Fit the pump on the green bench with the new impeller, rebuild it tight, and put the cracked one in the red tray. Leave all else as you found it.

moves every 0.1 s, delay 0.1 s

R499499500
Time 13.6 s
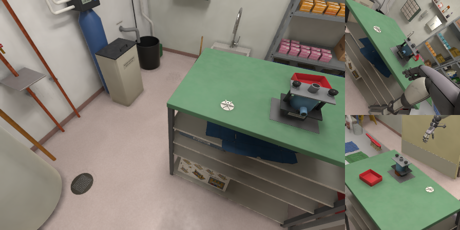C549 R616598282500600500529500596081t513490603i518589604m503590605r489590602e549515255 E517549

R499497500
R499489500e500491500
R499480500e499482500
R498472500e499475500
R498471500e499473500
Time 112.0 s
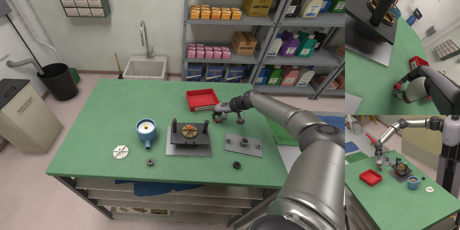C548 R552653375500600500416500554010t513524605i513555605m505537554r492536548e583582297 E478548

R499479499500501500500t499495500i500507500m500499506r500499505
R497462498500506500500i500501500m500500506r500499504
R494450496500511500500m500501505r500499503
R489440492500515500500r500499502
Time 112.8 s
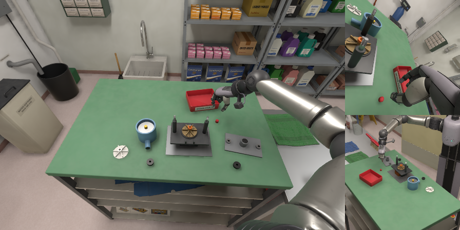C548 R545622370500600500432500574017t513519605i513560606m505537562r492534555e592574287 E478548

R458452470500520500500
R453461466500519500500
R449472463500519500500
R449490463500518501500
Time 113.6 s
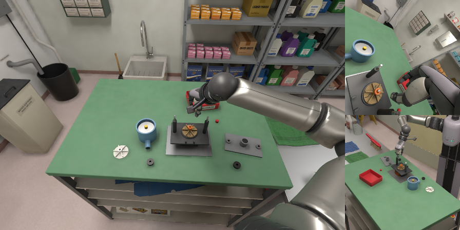C548 R517615351501600500469500595017t513519605i513560606m505537562r492534555e590571289 E478548

R497538497500511501500
R498522499
hold
hold
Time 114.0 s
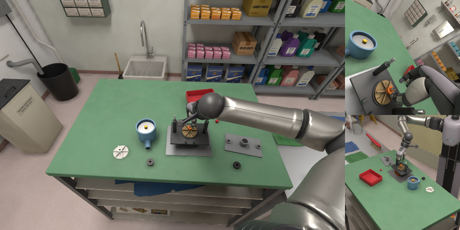C548 R517625350500600500478499598017t513519605i513560606m505537562r492534555e589573291 E478548

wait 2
R500503500
R500508500
R500512499
R500514499
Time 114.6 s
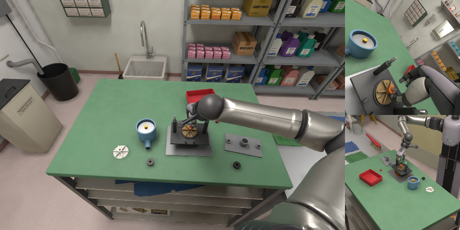C548 R517627350500600500478499598017t513519605i513560606m505537562r492534555e588574291 E478548

R500513499
R500511499
R499507499
hold
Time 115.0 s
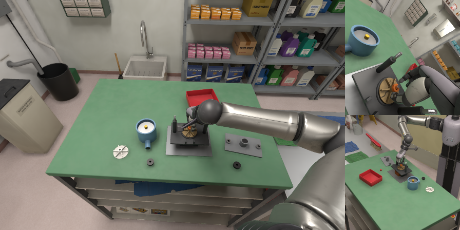C548 R517631350500600500478500598017t513519605i513560606m505537562r492534555e588574291 E478548

hold
hold
Rt500504500i500494500
Rt500505500
Rt500505500i500493500
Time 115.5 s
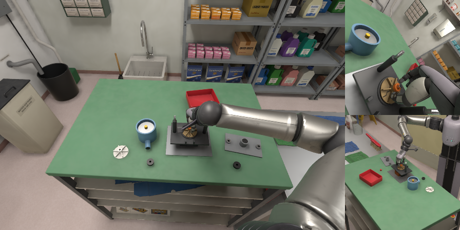C548 R517632350500600500478500598014t513521605i513557606m505537562r492534555e588574291 E478548

Rt500505500i500493500
Rt500504500i501493500
Rt500505500i501494500
Rt500503499i501494498
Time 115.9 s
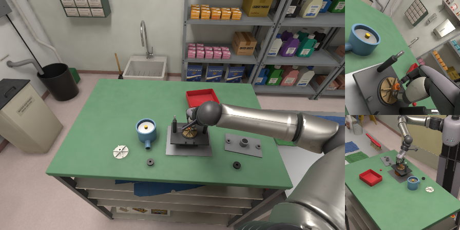C548 R517632350500600500478499598007t513525605i513551607m505537563r492534555e588574291 E478548

Rt500506498i501492497m500500497r500500498
hold
Rr500500497
Rm500500497
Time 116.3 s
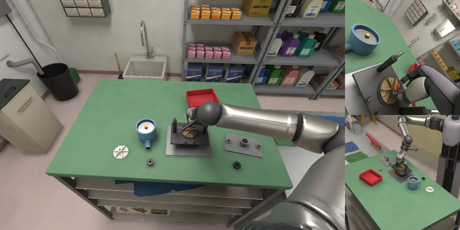C548 R517632350500600500478500598006t513525604i513551606m506537560r492534553e588574291 E478548

hold
Rt501505499m500500497r500501498
hold
hold
hold
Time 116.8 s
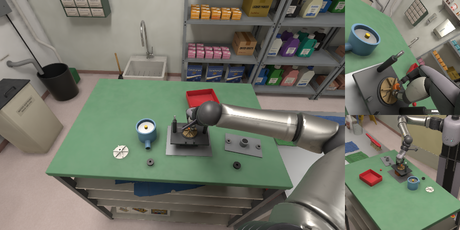C548 R517632350500600500478500598006t513525605i513550606m506537556r492535550e588574291 E478548

hold
hold
R500499498
hold
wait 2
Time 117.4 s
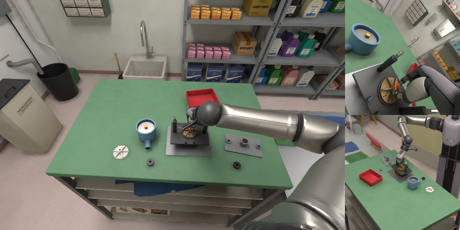C548 R517632350500600500478500598006t513526605i513551606m506537556r492535550e588574291 E478548

R499493499
R499486499
R499480499
R500475498
R500465499500498499500
